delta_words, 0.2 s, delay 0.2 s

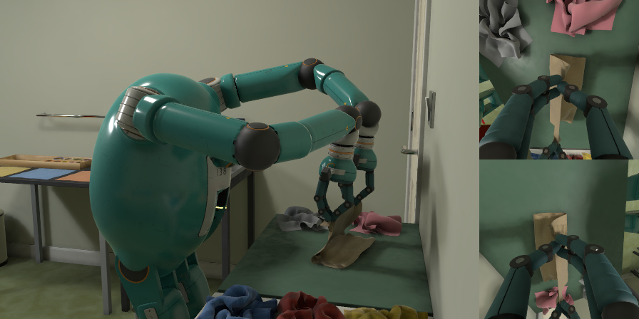R 221 359 1251, -11 99 6, -86 -13 50, 0, tips 0 -7 145, 12 2 146, -12 2 146. L 309 359 1402, -10 99 7, 86 12 -50, 0, tips 0 5 146, 12 -4 146, -12 -5 146. Base. Camera 1299, 0 17 98, 100 1 0

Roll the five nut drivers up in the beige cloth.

R right 24 down 10 near 13 tipright 1 open 1t500522488i500484491m500486493 L right 23 down 9 near 13 tipright 1t500478488i500515492m500517492 B500500500
